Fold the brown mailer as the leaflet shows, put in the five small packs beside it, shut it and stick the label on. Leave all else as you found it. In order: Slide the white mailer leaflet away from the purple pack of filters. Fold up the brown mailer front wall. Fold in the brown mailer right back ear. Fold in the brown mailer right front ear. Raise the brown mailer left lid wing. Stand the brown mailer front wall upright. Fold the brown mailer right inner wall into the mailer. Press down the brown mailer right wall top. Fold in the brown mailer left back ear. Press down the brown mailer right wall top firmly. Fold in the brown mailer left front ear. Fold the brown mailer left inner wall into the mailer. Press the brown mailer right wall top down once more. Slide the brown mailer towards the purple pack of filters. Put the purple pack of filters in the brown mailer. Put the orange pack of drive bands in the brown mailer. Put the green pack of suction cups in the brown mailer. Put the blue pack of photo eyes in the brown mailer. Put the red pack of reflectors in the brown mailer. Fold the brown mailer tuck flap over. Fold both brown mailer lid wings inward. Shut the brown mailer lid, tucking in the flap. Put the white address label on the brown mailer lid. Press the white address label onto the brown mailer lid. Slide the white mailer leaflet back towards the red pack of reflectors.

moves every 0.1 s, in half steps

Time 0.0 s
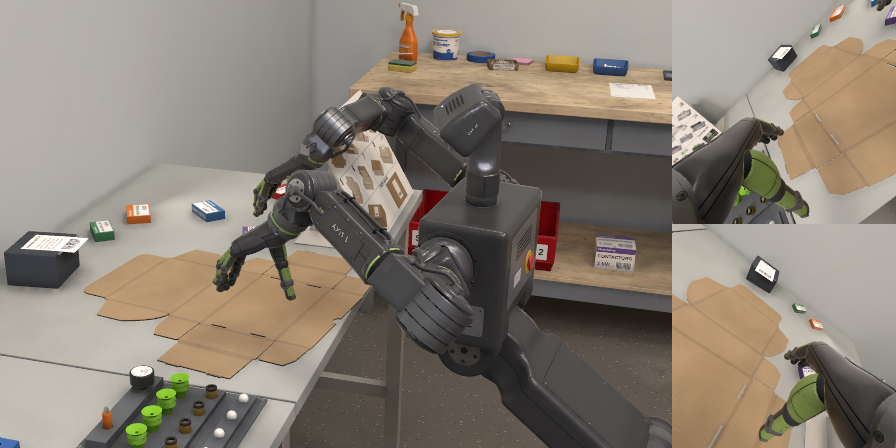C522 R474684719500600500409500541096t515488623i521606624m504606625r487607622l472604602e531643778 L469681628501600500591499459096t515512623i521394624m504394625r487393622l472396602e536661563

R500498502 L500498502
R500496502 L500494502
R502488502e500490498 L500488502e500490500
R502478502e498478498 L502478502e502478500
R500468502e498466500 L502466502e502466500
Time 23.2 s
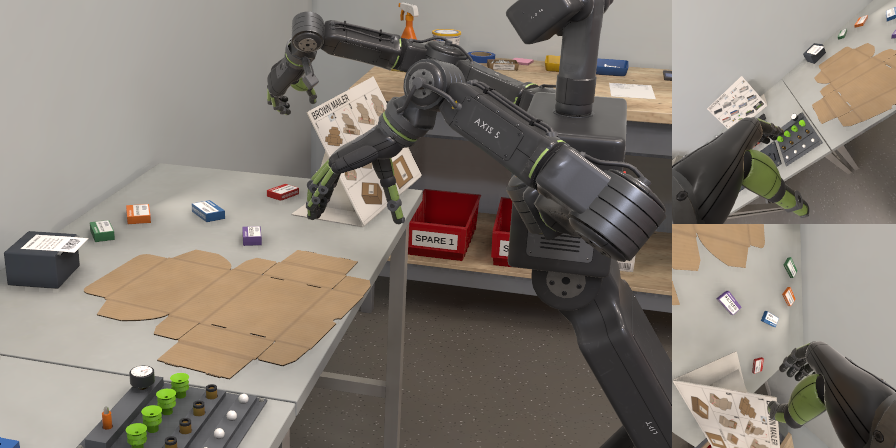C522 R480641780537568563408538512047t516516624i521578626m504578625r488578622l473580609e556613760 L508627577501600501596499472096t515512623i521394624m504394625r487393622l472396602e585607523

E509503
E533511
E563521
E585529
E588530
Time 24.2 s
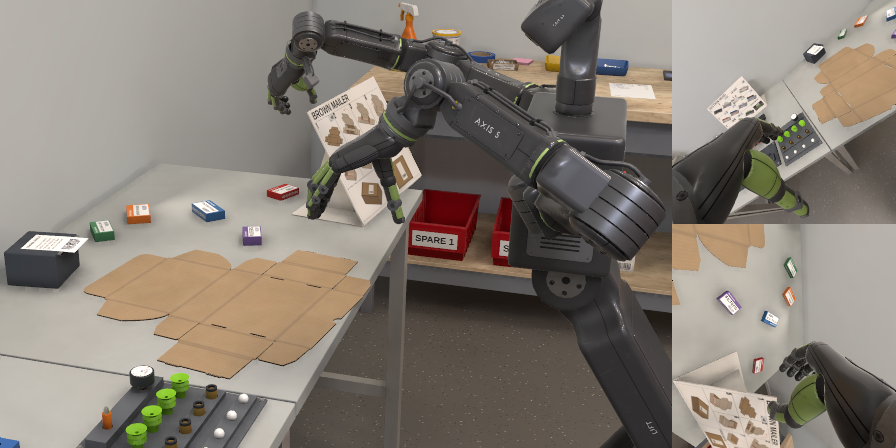C522 R480640780537569563408538512047t516516624i521578626m504578625r488578622l473580609e556613760 L508627577501600501596499472096t515512623i521394624m504394625r487393622l472396602e585607523

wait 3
Lt505497501i500497499m500499500
Lt534476501i501487494m500492499r500497499
Lt557446489i503478488m500478495r499488496l498496497
Lt553420469i505469477m500465486r497476488l494493495
Lt515412454i504475479m500468484r496473484l491487489
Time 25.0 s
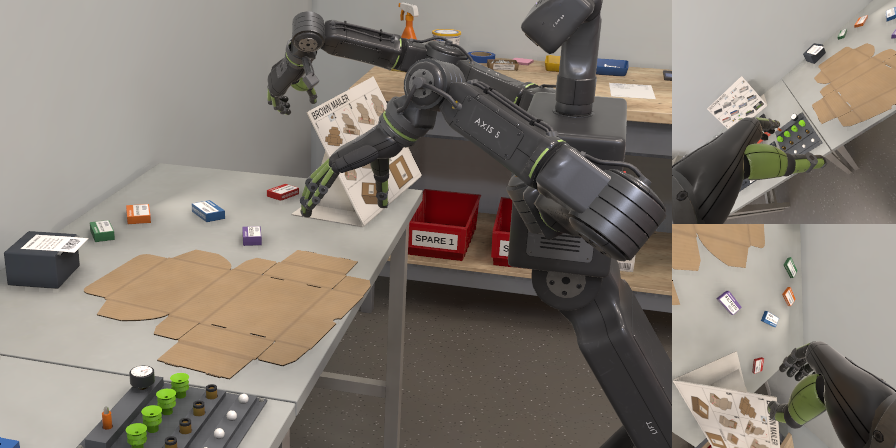C522 R480640780537568563408538512047t516516624i521578626m504578625r488578622l473580609e556613760 L508627577501600501596499472084t563478620i523378617m504378623r487385619l471395602e585607523

Lt485434462m500480487r497481487l490484486
Li501494493m501490491r498490492l494489489
Lt487490496i499500500m500497496
Lt496505505i494521516m500521513r500507505l499499499
Lt494520512i491553526m499572517r502543517l501520512
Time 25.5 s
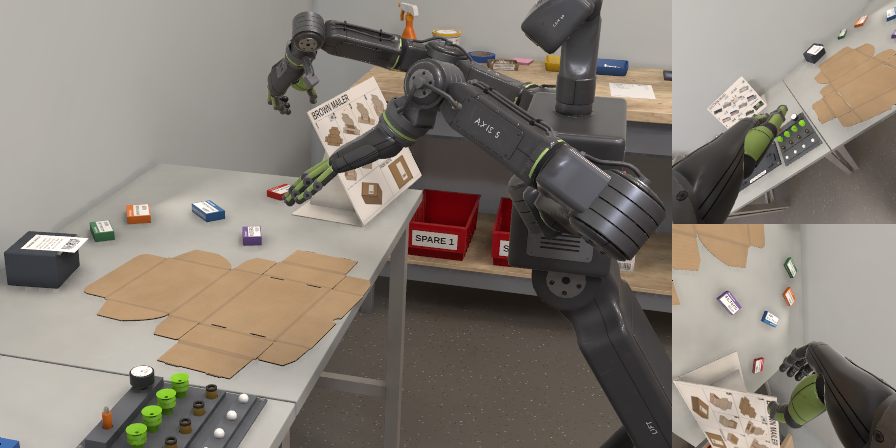C522 R480640780537569563408538512047t516516624i521578626m504578625r488578622l473580609e556613760 L508627577501600501596499472027t559399576i525363604m504351606r483361603l462382591e585607523

Lt484534511i493577519m501599483r505586499l509560509
Lt472543502i498567505m503578453r506586462l515576480
Lt471539494i501539497r505551447l513554457
Lt480525493m501506479r502514463l509520464
Lt491511496i500504499m500501494l503502485
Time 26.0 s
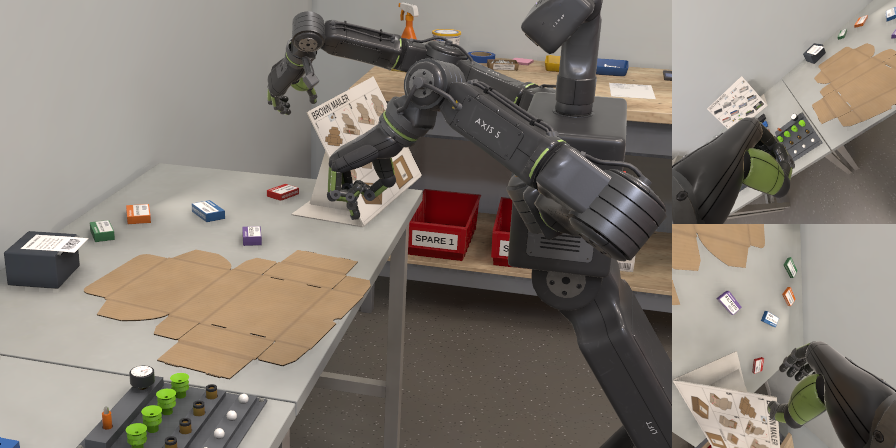C522 R480640780537569563408538512047t516516624i521578626m504578625r488578622l473580609e556613760 L508627577501600501596499472000t526452583i517448626m506456576r490459570l477461565e585607523

Li500504499m500500498l501500495
Lt498502499r500500499l500499496
L496496501501500502500
L488496502501502504500l500500499
L476494503504502507500
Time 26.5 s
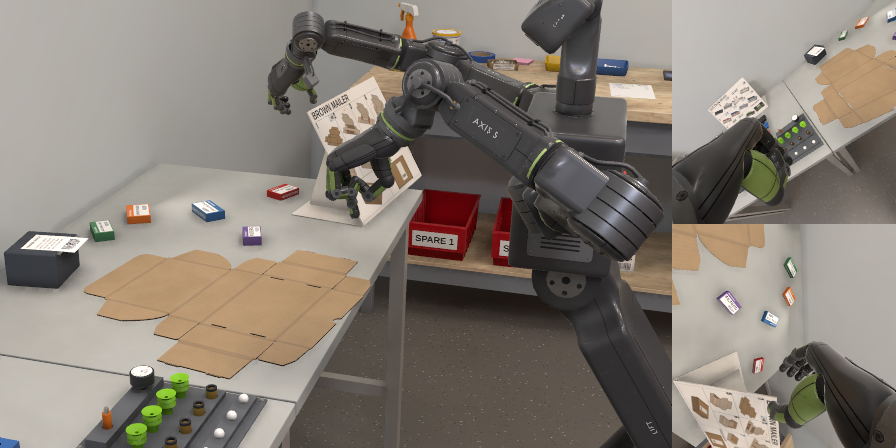C522 R480640780537569563408538512047t516516624i521578626m504578625r488578622l473580609e556613760 L507627577500600501596501471000t522456581i517452625m506456574r490460566l478461560e584607522

L465492502505502509500e467518495
L453490504505502511500e458524494
L443490504508504514500e453528497
L433492505509504516500e446532499
L425492508509502516500e437540500
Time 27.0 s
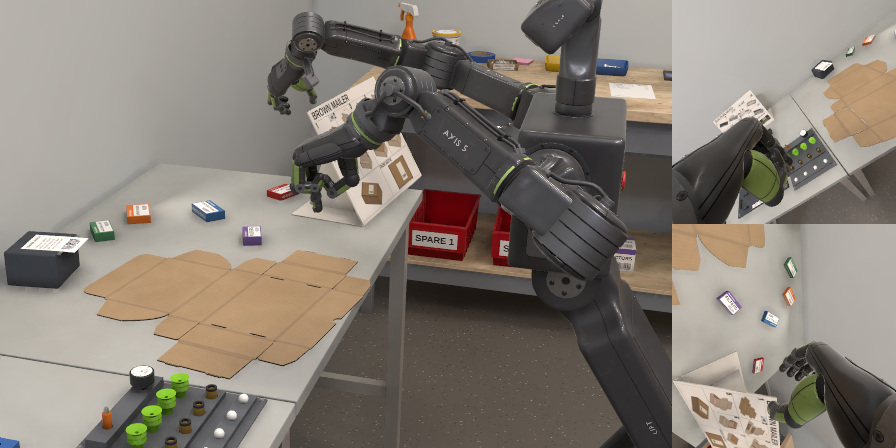C522 R480641780537568563408538512047t516516624i521578626m504578625r488578622l473580609e556613760 L492625578489599508594513469000t522456581i517452624m506456574r490460566l478461560e572614521

L420496511511502517500e433542505
L412500514512502519500e430548510
L405506516512502519500
L399512519511500517500
L397520524511498517500
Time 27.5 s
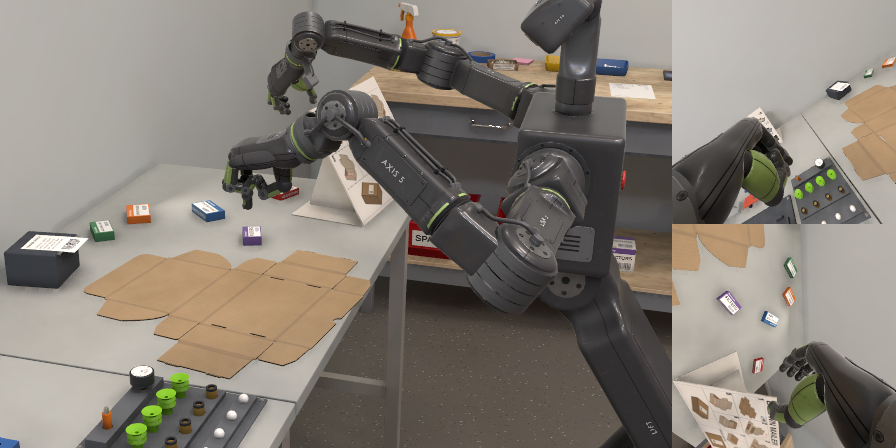C522 R480640780537568563408538512047t516516624i521578626m504578625r488578622l473580609e556613760 L466626582474595519590531470000t522456581i517452624m506456574r490460566l478461560e552627525

L396530531511498516500e424566539
L398540535509496516500e423570550
L398550543508496514500e427568557
L405558551507496510500e432568566
L412568562505496509500e438570573
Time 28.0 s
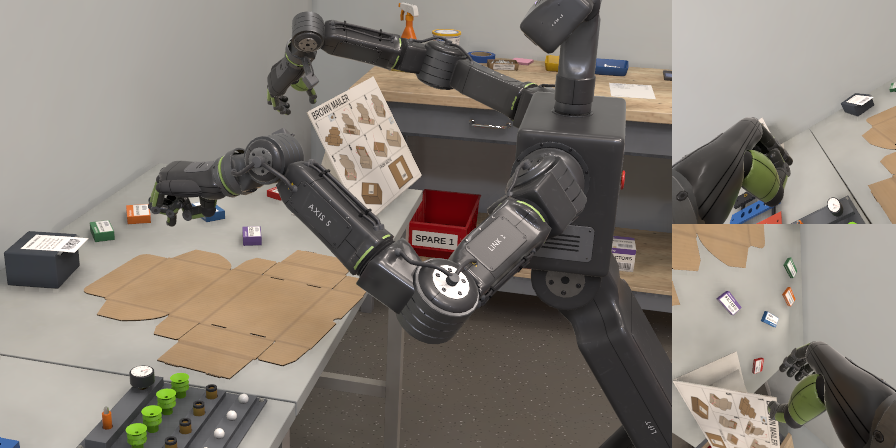C522 R480640780537568563408538512047t516516624i521578626m504578625r488578622l473580609e557613760 L437639592463589527587544476000t522456581i517452624m506456574r490460566l478461560e532645539

L421578570502496508500e445570581
L429584577500498506500e451568588
L440586585498498507500e460562589
L452588591497500505500e467560593
L464586596495502504500e474552593
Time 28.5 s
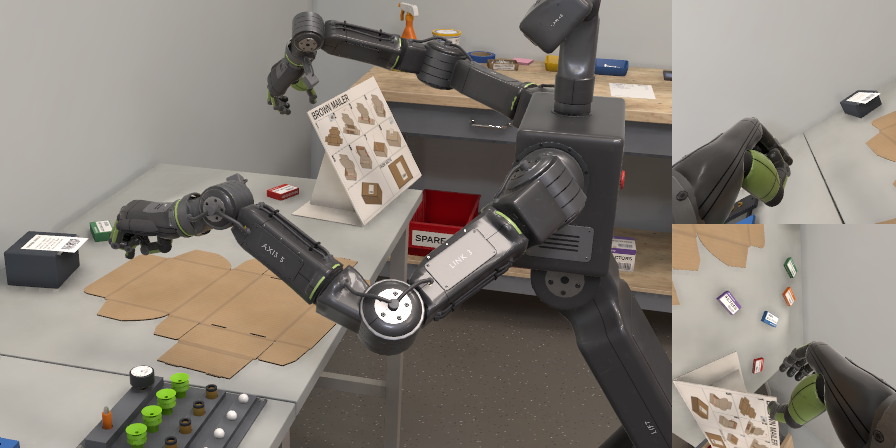C522 R480641780537568563408538512047t516516624i521578626m504578625r488578622l473580609e557613760 L417662613458587527585548477000t522456581i517452624m506456574r490460566l478461560e520662561

L476586601492502502500e482546593
L487582602492504502500e488542591
L495576602492504502500e493536588
L501568596492506502500e497530582
L510560589492506502500e501524575
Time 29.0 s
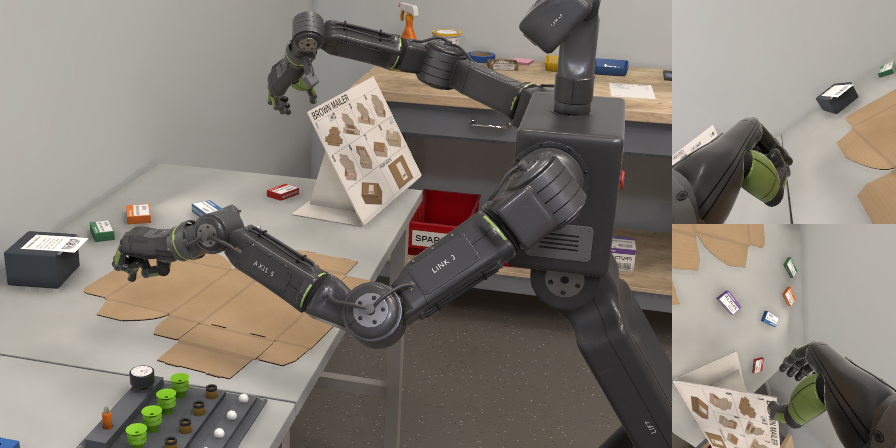C522 R480641780537569563408538512047t516516624i521578626m504578625r488578622l473580609e557613760 L413684639458588523583547470000t522456581i517452624m506456574r490460566l478461560e517672584

L514554581494506502500e503520568
L515544573494506502500e503516560
L516534562494506502500e505512551
L515524550496506501500e504506541
L513516536496504501500
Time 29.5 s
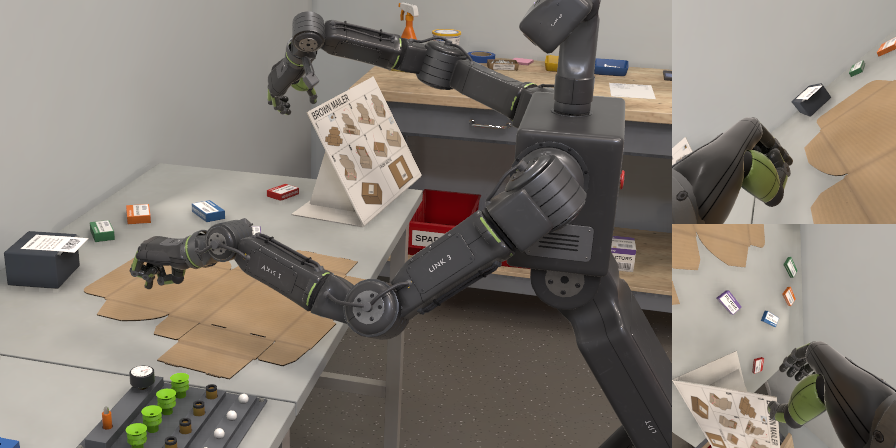C522 R480641781537569563408538512047t516516624i521578626m504578625r488578622l473580609e557613761 L416695657459589520581546463000t522456581i517452624m506456574r490460566l478461560e518677599

L508512521
L505504509
hold
hold
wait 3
L505496496
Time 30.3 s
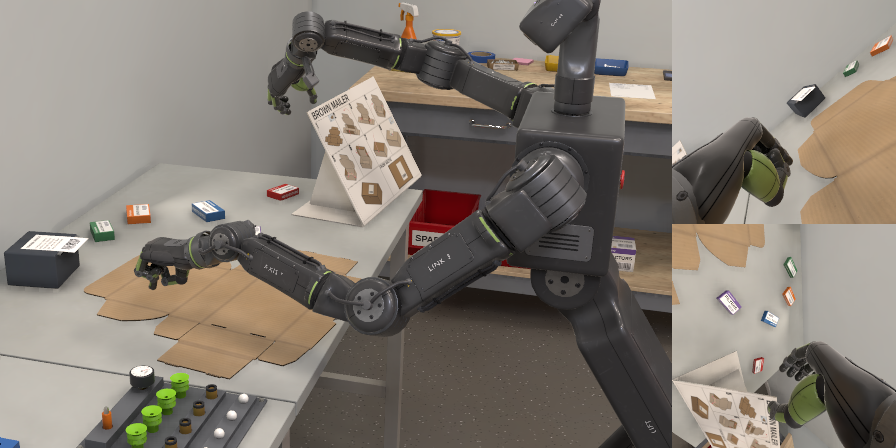C522 R480641781537569563408538512047t516516624i521578626m504578625r488578622l473580609e557613760 L417697661459589519580546462000t522456581i517452624m506456574r490460566l478461560e519677601

hold
hold
hold
Rt503501501i500503500
Rt526515499i501515499m500510502r500504501l500501500
Rt548537488i503537493m500533501r499517502l497508499
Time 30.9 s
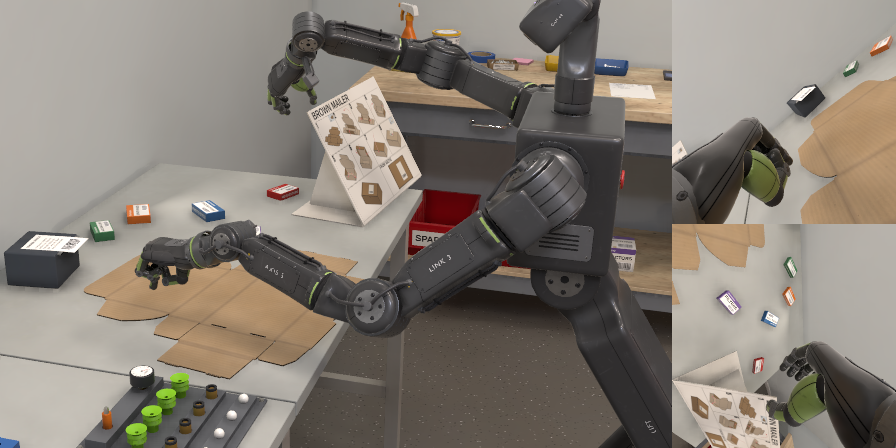C522 R480641781537569563408538512048t523519625i521583626m504580626r488579622l473580609e557613760 L417697661459589519580546462000t522456581i517452624m506456574r490460566l478461560e519677601

Rt549557470i505553480m500556491r497544493l493520494
Rt523566457i504544478m501557480r495557479l490533484
Rt494555460m501536481r496542479l491534478
Rt484533476i501508492l494521484
Rt491510493i500503497m500507493r499508492l498506495
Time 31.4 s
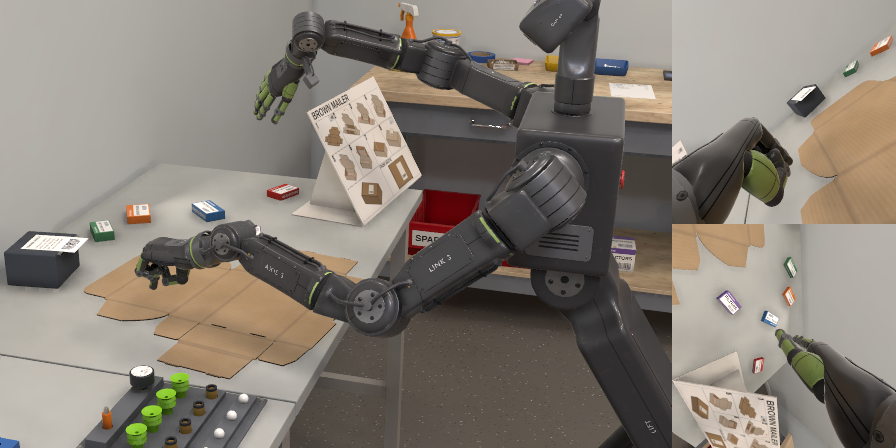C522 R480641781537569563408538512028t562600576i526638603m504647609r483639603l461620588e557613760 L417697661459589519580546462000t522456581i517452624m506456574r490460566l478461560e519677601

Rt497495505i494483513m499486509r500498501l500498502
Rt495479513i491450526m499440518r502463518l502482512
Rt484466512i491422522m501404491r505415507l509442512
Rt471457503i497431509m503417456r507408465l515424483
Rt471464494i500460499m502457452r506441447l513442461
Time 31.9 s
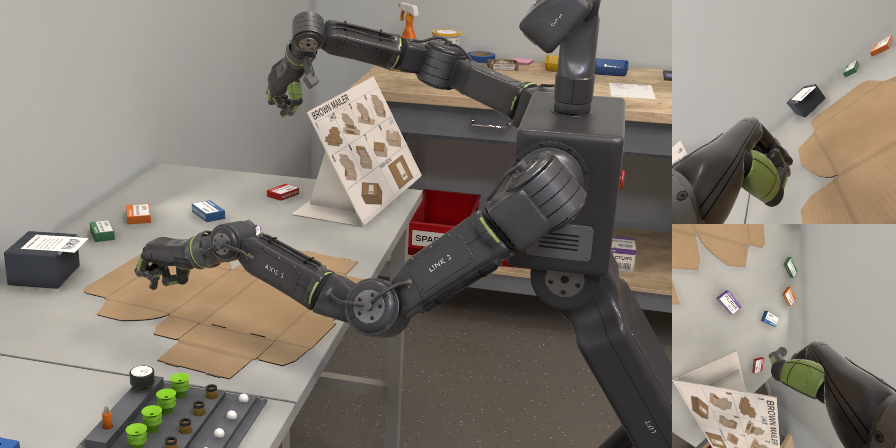C522 R480641781537569563408538512000t543570588i516567628m505553602r487558607l468561600e557613761 L417697661459589519580546462000t522456581i517452624m506456574r490460566l478461560e519677601

Rt480476493i501485497l510478462
Rt490489495i500496499m500499492l504497483
Rt495497497i500498499r500500497l501500494
R501500498t497497499i500496499l500500497
R496506493499498502500
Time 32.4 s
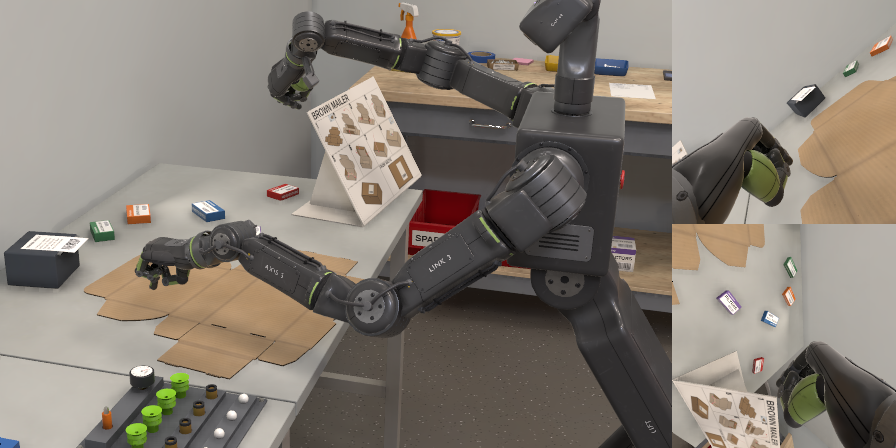C522 R480641781537569563408538512000t522546581i517551625m506544574r490540567l478539561e557613760 L417697661459589519580546462000t522456581i517452624m506456574r490460566l478461560e519677601

R485518484497496505500l500500499
R472532475497494509500e483530491
R459548462494490514500i500499500e478546490
R450562450491488519500e480558489
R445572441488488524500e482566489
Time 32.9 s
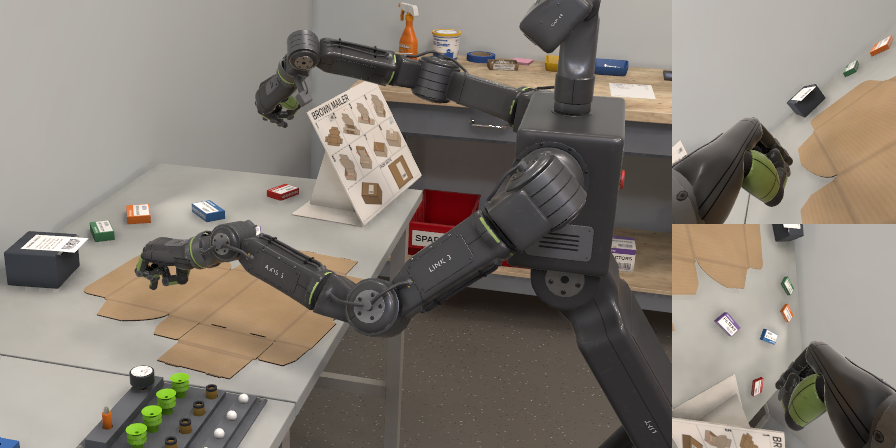C522 R470652773525575561404529504000t521544581i517548624m506544574r490540566l478539560e554622759 L417697661459589519580545462000t522456581i517452624m506456574r490460566l478461560e519677601

R443580434483488528500e488574487
R444584425478486532500e492586486
R450580423475488535500e497592484
R456578423473492535500e504596480
R466576427468494534500e510596478
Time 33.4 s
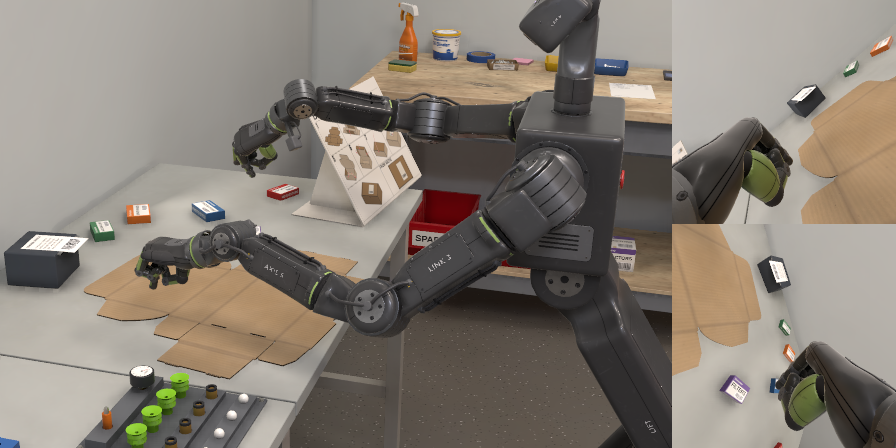C522 R456673754499588547400503491000t521544581i517548624m506544574r490540566l478539560e552645755 L417697661459589519580546462000t522456581i517452624m506456574r490460566l478461560e519677601

R474568435467496535500e518596478
R482556445469500534500e524590476
R491550457470504532500e527586473
R499544467471506529500e532578474
R504538478474506524500e532566476
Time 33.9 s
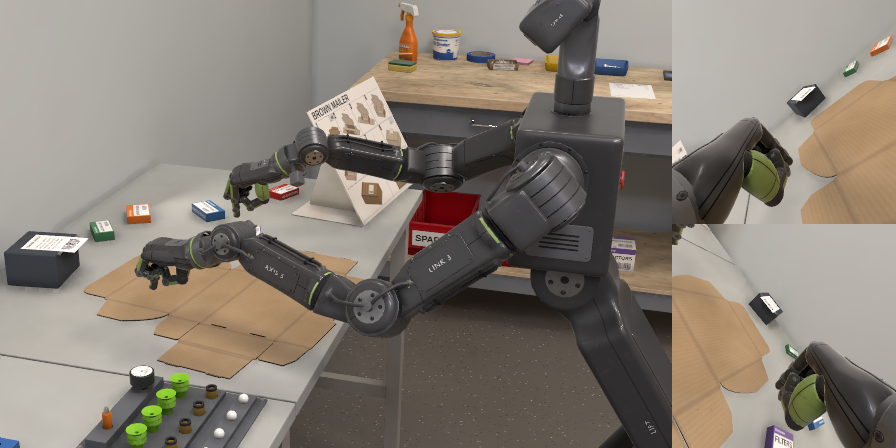C522 R449691737468593517405468497000t521544581i517548624m506544574r490540566l478539560e560669749 L417697661459589519580546462000t522456581i517452624m506456574r490460566l478461560e519677601

R507530488477506521500e529554479
R508522493482506518500e525544480
R510516497488506514500e520534484
R508510500492504509500e514522490
R504504501497502505500
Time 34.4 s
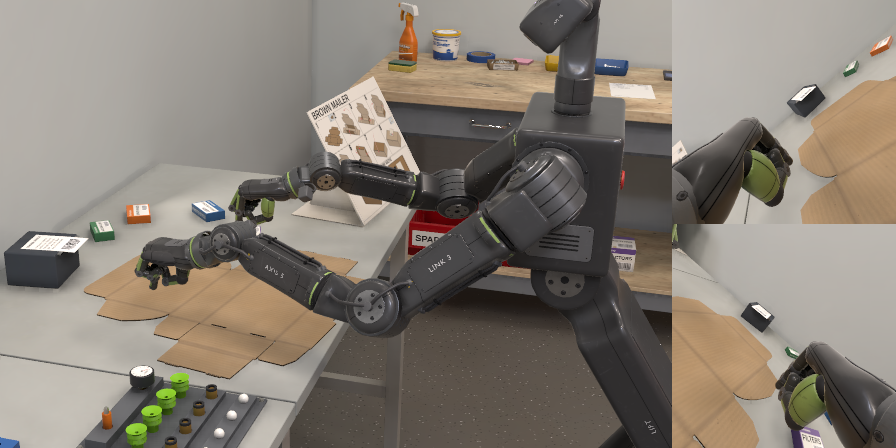C522 R450697735455589505411455508000t521544581i517548624m506544574r490540566l478539560e567680745 L417697661459589519580546462000t522456581i517452624m506456574r490460566l478461560e519677601

hold
hold
R499524498 L502522499
R498550499 L499548498
R498562499498502499500 L498562499500502500500
